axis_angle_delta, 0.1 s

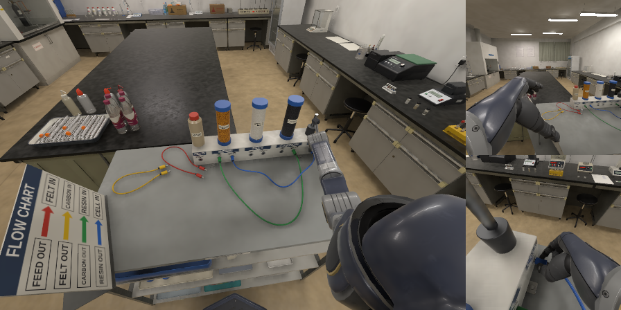R 554 -659 47, 54 -4 -84, -29 -95 -14, 1, tips 15 36 123, 16 59 125, 7 45 63, -10 43 55, -22 42 51. L 258 441 452, 36 -71 -61, -86 0 -50, 96, tips 15 12 123, 21 -106 124, 4 -106 125, -13 -107 122, -28 -104 102. Base. Head -22 46. Camera 102 -30 693, 64 -27 -72, -38 -92 0

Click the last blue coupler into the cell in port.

right position: 1.5 0.5 0.1; rotation: -0.19 -0.62 0.76 0.9; gripper: 0.0; thumb: 0.6 2.9 -1.4; index: 0.7 -3.3 -1.8; middle: 0.0 0.0 0.0; ring: 0.0 0.0 0.0; little: 0.1 -0.1 0.0
left position: 0.2 0.0 0.0; rotation: 0.33 0.95 0.00 0.1
base: 0.0 0.0 0.0
